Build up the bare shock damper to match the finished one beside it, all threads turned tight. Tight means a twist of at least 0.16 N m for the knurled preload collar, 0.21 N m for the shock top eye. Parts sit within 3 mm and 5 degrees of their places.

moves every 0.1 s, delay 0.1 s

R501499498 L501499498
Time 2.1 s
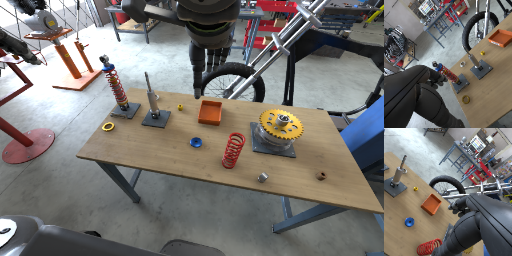C549 R506541318500600500518500598081t513490603i518589604m503590605r489590602l476588586e574492269 L405541324500600500482500402080t513510603i518411604m503410605r489410602l476412586e378529238

Lm500501500
Li498500500m500516499r500509501l500502501
R501500499 L501499499i497500500m500537488r500536496l502520506
Li496500500m501547468r502554473l505545497
Li497500500m502536463r502544457l506552473
Lm501516473r502521462l504533460
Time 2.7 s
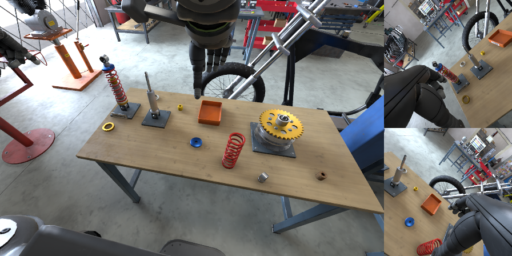C549 R506541318500600500518500598081t513490603i518589604m503590605r489590602l476588586e574492269 L405541325501600500482500402065t513510603i514411604m504455585r490457588l479446589e378529238

Li499500500m501504488l502511468
Lm500501494l500500488
Li500501500m500500496r500499495l500499496
L499506502501498499500t500494501i500506501m500500497e501497495
L495517507502494497500t500489501i500510501e503492489
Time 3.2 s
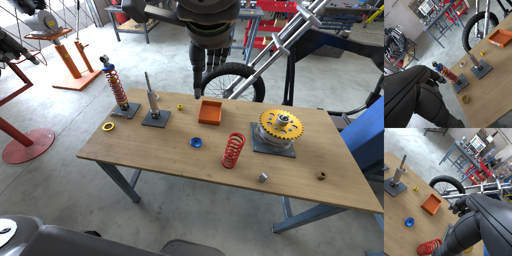C549 R506541318500600500518500598081t513490603i518589604m503590605r489590602l476588586e574492269 L405541325501600500482500402058t513509604i513414604m505463563r491466556l482467551e379529238

L490532513503489494500t500486503i500512503m500500499l500500498e502496487
L486546519504485491500t500498500i500503500l500500499e501500489
L483555523505482488500t500496500i500505500e499504494
L481560525506480487500t501483500i501518499m500500498r500500498l501500499
L481561526506480487500t500501499i500498499m500500501r500500501l501500501
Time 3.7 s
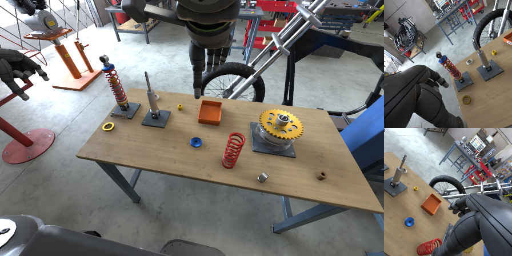C549 R506541318500600500518500598081t513490603i518589604m503590605r489590602l476588586e574493269 L399560333513599506503506400037t513496605i513428606m505463561r491466555l482467549e379529234

L482561525507480488500t499504499m500500501r500500501
L483560526507479488500t499509499l500500501
L483559526506479488500
L484559526506479488500
L484559525506479488500
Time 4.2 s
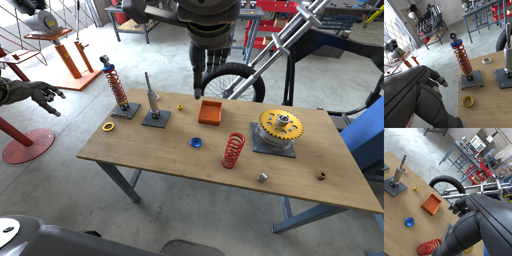C549 R506541318500600500518500598081t513490603i518589604m503590605r489590602l476588586e574493269 L393582344525595519530511405044t512499605i513421605m505463562r492466556l482467550e378531239

L485559524507479488500
L485559524507479487500
R501499498 L486558523507479487500
L487557523506479488500
L488557524506479488500
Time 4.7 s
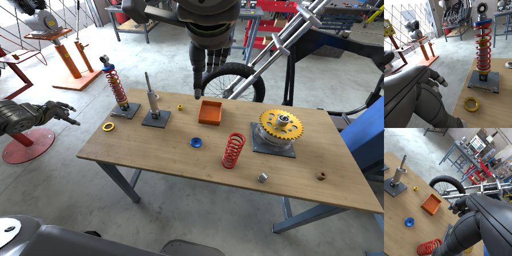C549 R506541318500600500518500598081t513490603i518589604m503590605r489590602l476588586e574492269 L386607355534587536559510420045t512500605i513421605m505463562r492466556l482467550e376542249

L490556525506479488500
L492555525506479488500
L495554525506479488500
L499547524506482490500
L504538521505486492500
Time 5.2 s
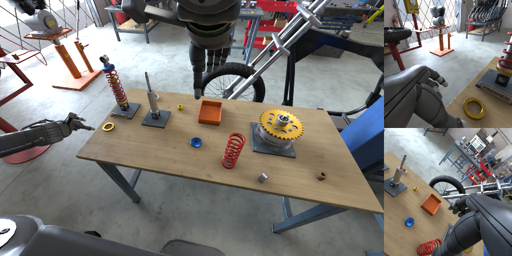C549 R506541318500600500518500598081t513490603i518589604m503590605r489590602l476588586e574492269 L382630365536577552580503440045t512500605i513421605m505463562r492466556l482467550e378556263

L506524515503491495500
L504512508
L502504502
hold
hold
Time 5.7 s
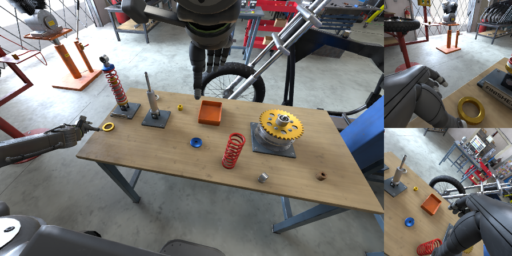C549 R506541318500600500518500598081t513490603i518589604m503590605r489590602l476588586e574492269 L383638371535573558586500449045t512500605i513421605m505463562r492466556l482467550e382564271

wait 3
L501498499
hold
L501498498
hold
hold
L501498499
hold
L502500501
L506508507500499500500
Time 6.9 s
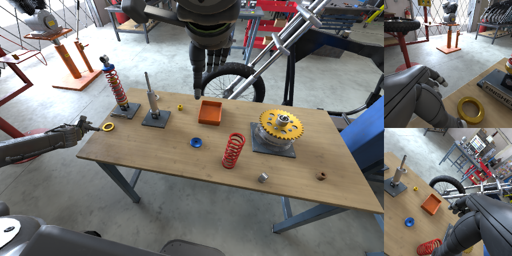C549 R506541318500600500518500598081t513490603i518589604m503590605r489590602l476588586e574492269 L383638371535573558586500449045t512500605i513421605m505463562r492466556l482467550e382564271

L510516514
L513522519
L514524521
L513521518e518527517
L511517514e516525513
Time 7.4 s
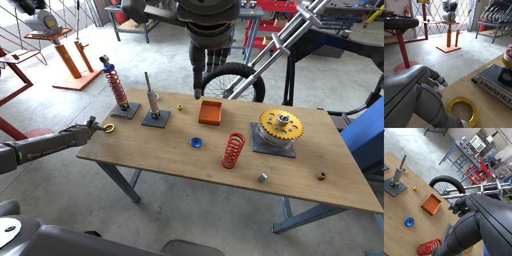C549 R506541318500600500518500598081t513490603i518589604m503590605r489590602l476588586e574492269 L387645377535573558586500449045t512500605i513421605m505463562r492466556l482467550e386570277

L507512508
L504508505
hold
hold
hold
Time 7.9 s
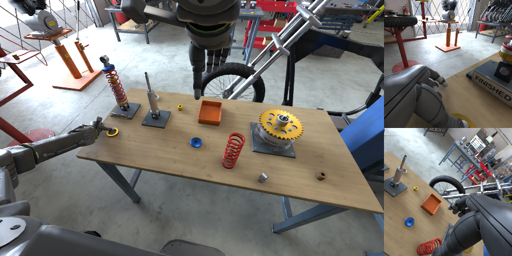C549 R506541318500600500518500598081t513490603i518589604m503590605r489590602l476588586e574492269 L389650381535573558586499449046t513501604i513421605m505463562r492466556l482467550e391577281

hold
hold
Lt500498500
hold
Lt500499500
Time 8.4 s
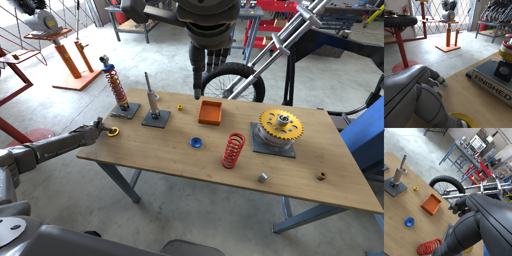C549 R506541318500600500518500598081t513490603i518589604m503590605r489590602l476588586e574492269 L389650381534573559586500449045t512500604i513421605m505463562r492466556l482467550e391577281

L501495499
L501484497
L501471493501499500500
L500457485
L499451475501497500500
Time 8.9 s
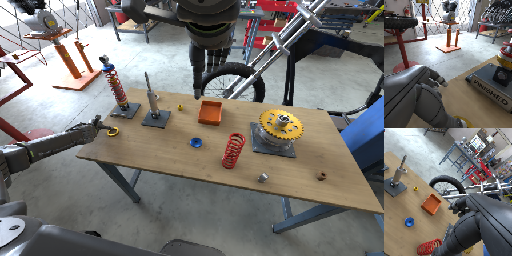C549 R506541318500600500518500598081t513490603i518589604m503590605r489590602l476588586e574492269 L389643379534573559587500450045t512500604i513421605m505463562r492466556l482467550e387572277

L498454461500496500500
L500466451500496500500
L506486452500496500500
L511505461500497500500
L514518480500498500500
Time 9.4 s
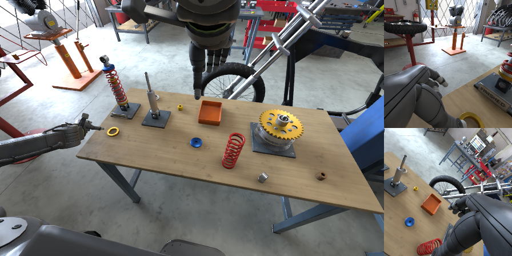C549 R506541318500600500518500598081t513490603i518589604m503590605r489590602l476588586e574492269 L390632363530573562590501456045t512500604i513421605m505463562r492466556l482467550e379560266

L513522495500498500500
L509516502
hold
hold
hold
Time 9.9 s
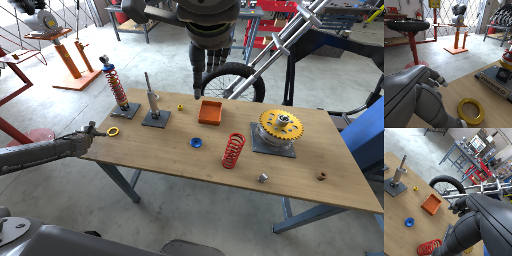C549 R506541318500600500518500598081t513490603i518589604m503590605r489590602l476588586e574492269 L393638362529573562590501457045t512500604i513421605m505463562r492466556l482467550e380563267

hold
L505508506
L508518514500501499500
L511525520
L512526521e516524522
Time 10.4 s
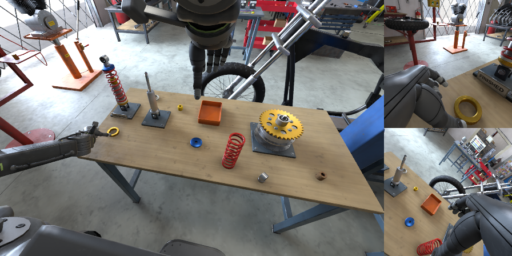C549 R506541318500600500518500598081t513490603i518589604m503590605r489590602l476588586e574492269 L394641365529573562590500457045t512500604i513421605m505463562r492466556l482467550e382566269

L511523518499500500500
L509517515
L507512511
L505508506
L503504503
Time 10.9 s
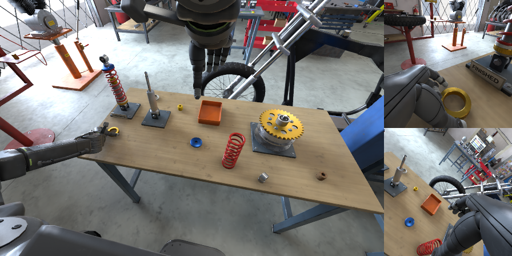C549 R506541318500600500518500598081t513490603i518589604m503590605r489590602l476588586e574492269 L398650372530573561590499457045t512500604i513421605m505463562r492466556l482467550e387574276

hold
hold
hold
Lt500495500i499507500
hold
Lt500495500i500507500
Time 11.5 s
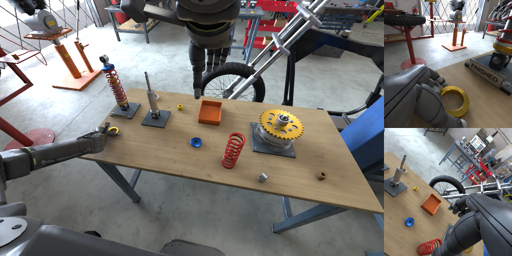C549 R506541318500600500518500598081t513490603i518589604m503590605r489590602l476588586e574492269 L398650373530573561590499457040t513497604i512426605m505463562r492466556l482467550e388575278

L500499499t500495500i500507500
Li500502500
Li500505500r500500499
Lt500492500i501509500m500500498r500500498l500500498
Lt500490500i501512500m500500497
Lr500500497l501500498
Lt500488500i500512500m500500497l501500498
Lr500500498
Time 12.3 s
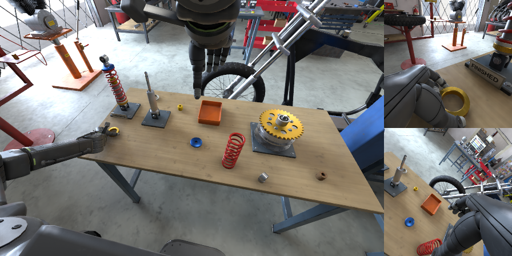C549 R506541318500600500518500598081t513490603i518589604m503590605r489590602l476588586e574492269 L398650373530573561590499457036t513495605i513430606m505463559r492466552l482467547e388575278

Lm500500497r500500498l500500498
hold
Lm500500497r500500498l500500498
L501497499
L501487499m501500498r500500498l500499498
L502474499m501500498r500499498
L505457502
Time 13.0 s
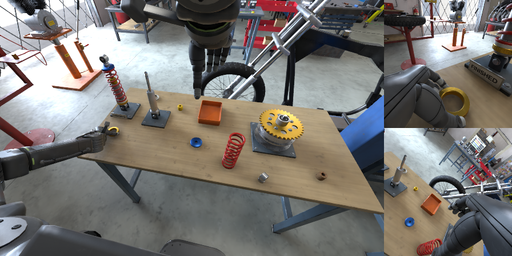C549 R506541318500600500518500598081t513490603i518589604m503590605r489590602l476588586e574492269 L398647373530573561590499457036t513495605i512430606m506463554r492466549l482466544e387573277

L509445504501499500500
L517438509
L524437513500499500500m500499499r500499499l500499499
L530438517500499500500
L534439519500498500500
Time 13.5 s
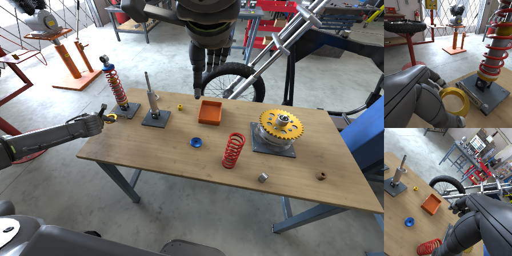C549 R506541318500600500518500598081t513490603i518589604m503590605r489590602l476588586e574492269 L405624377529573562591500458036t513495605i512430606m506462553r492465548l482465543e385565276

L537440520
L538441520500498500500
L538441520e517495528
L537441520501498500500e518493528
L537441519
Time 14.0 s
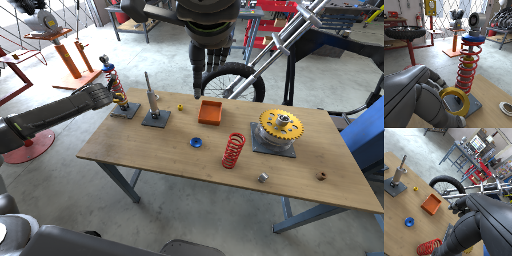C549 R506541318500600500518500598081t513490603i518589604m503590605r489590602l476588586e574492269 L420599386527573563592500461036t513495605i512430606m506462552r492465547l482465543e390563285

L538441519501498500500
L540442519500498500500
L544446519e533478537
L550456518500498500500e535464536
Re499500501 L553468517e537455533
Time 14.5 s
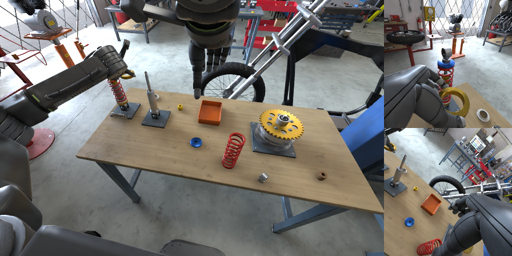C549 R506541318500600500518500598081t513490603i518589604m503590605r489590602l476588586e574492269 L434579394526573563593499463036t513495605i512430606m506462552r492465547l482465543e398560296

L546487512501498501500e534463526
L535507508e527475518
L520528503e517494511
L509542501
L503550499
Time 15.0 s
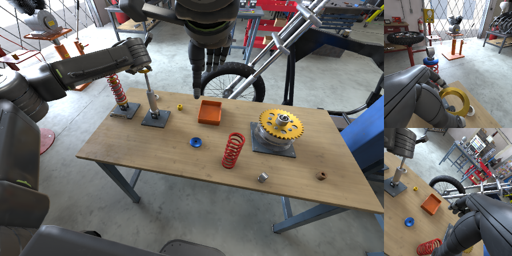C549 R506540318500600500518500598081t513490603i518589604m503590605r489590602l476588586e573492268 L450580399524573564594501465036t513495605i512430606m506462552r492465547l482465543e410548307

L501552498
L501547498
L501539498e505515502
L501525498
hold
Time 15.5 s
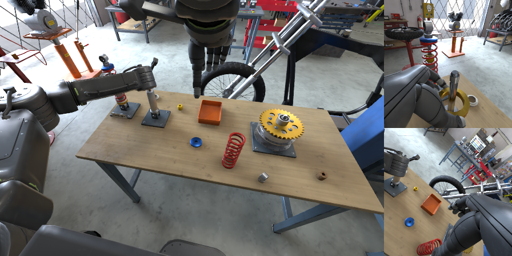C549 R506541317500600500518500598081t513490603i518589604m503590605r489590602l476588586e574492268 L450598399524573564594501465036t513495605i512430606m506462552r492465547l482465543e411555307

hold
hold
hold
L500506499
L500513499
L500522498
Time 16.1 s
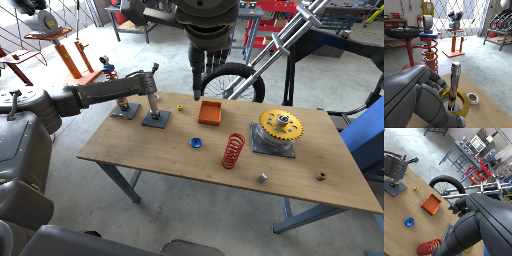C549 R506542318500600500518500598081t513490603i518589604m503590605r489590602l476588586e574492269 L450602399524573564594501465036t513495605i512430606m506462552r492465547l482465543e412558307

L501528498
L501539498
L501549498e512521504
L501555498
L501554498
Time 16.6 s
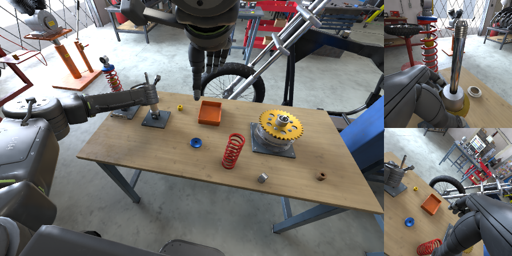C549 R506541318500600500518500598081t513490603i518589604m503590605r489590602l476588586e574492268 L450617399524573564594500465036t513495605i512430606m506462552r492465547l482465543e415565308

L500543498
L500530498
L500516498
hold
hold
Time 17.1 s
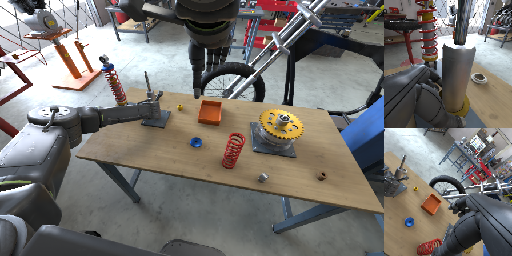C549 R506541317500600500518500598081t513490603i518589604m503590605r489590602l476588586e574492268 L450632399524573564593501465036t513495605i512431606m506462552r492465547l482465543e419571308

hold
Lt499487500i501510499r499499499
hold
Lt499494500i500505500
Lt500501500i499500500r501501501
L500499499i500499500
Lt500502500i500499500
L497500495502499499500t500502500i500498500
L491502488506499497500t500503500i500497500
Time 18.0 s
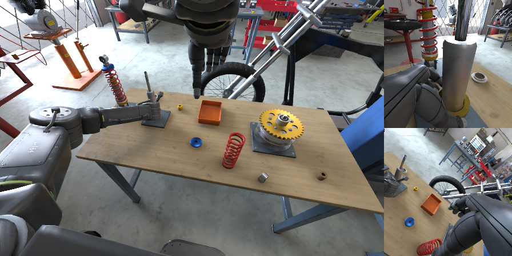C549 R506541318500600500518500598081t513490603i518589604m503590605r489590602l476588586e574492268 L450632399524573564594501465040t513498605i513428606m506462552r492465548l482465543e418571308

L489503485508499496500t500509500i500490500m500501504r500500502l500501503e482510487
L491502488t499514498i500486499m500502506r500501505l500501502
Lt499510498i500487498m500502506l501502505
Lm499500505r499501502l500500503
Lt500501500m499499504r499500502
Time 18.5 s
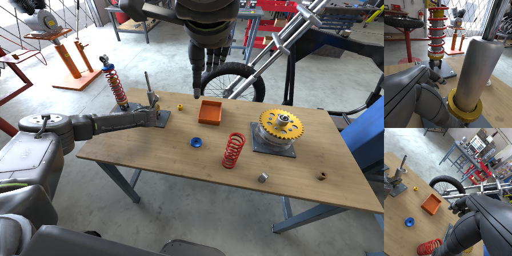C549 R506541318500600500518500598081t513490603i518589604m503590605r489590602l476588586e574492268 L447633395526567569594500466059t512511603i512413605m506464559r492466552l482467547e414573305

Ll500500501
Lm500500502l500500501
L498499502i500497499r500500502
L493499509501501500500l500500501e502507498
L487499510e499509496
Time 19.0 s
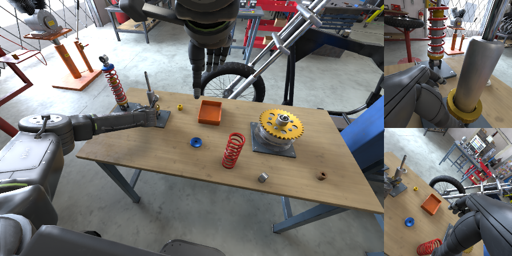C549 R506541318500600500518500598081t513490603i518589604m503590605r489590602l476588586e574492268 L446633397526567569594500465060t513511603i512412604m505464562r491466555l482466549e414574305

L482499503r500500501e492510491
L478499497e486509487
L474498496t501495502e485508487
L472498502t501492503e489507489
L474499511t503490504e497504496
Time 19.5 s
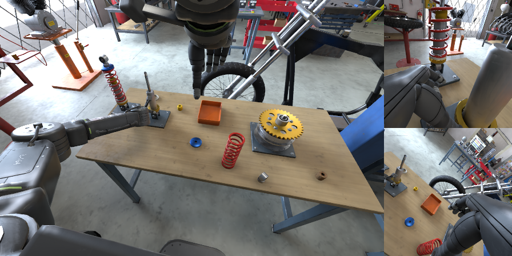C549 R506541318500600500518500598081t513490603i518589604m503590605r489590602l476588586e574492269 L437633397527567569593500464068t509518600i512411604m505464562r491466555l482466549e409577300

L480499518t505488505
L489500523t507487505
L493500522t510486506
L492501517t513485506
L490501502t513492503
